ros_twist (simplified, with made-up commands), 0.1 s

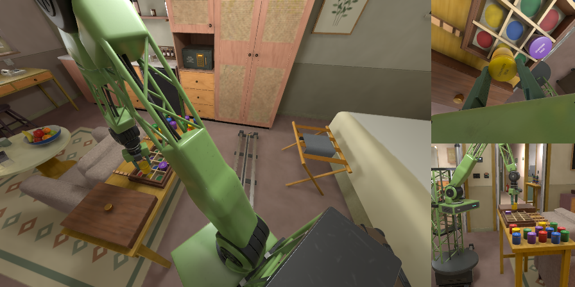R 622 183 117, 0 0 -100, -8 -100 0, 49. Base. Camera 6 147 754, 58 -42 -70, -59 -81 0

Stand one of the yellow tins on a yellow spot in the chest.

twist: {linear: {x: -0.015, y: -0.001, z: -0.102}, angular: {x: 0.00, y: 0.00, z: 0.00}}
gripper: {position: 0.039}
cmd_vel: {linear: {x: 0.000, y: 0.000}, angular: {z: 0.00}}
